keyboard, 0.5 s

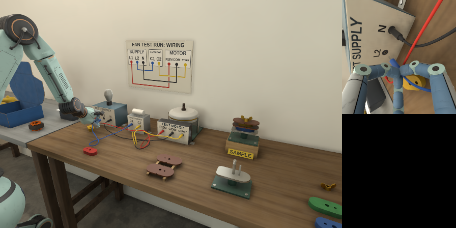R -430 438 1077, 15 62 77, -42 74 -52, 2, tips 0 -6 129, 9 4 133, -10 4 133. Base. Camera 489, 0 34 94, 100 -1 0

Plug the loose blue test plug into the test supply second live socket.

> d5 r3 w10 x2
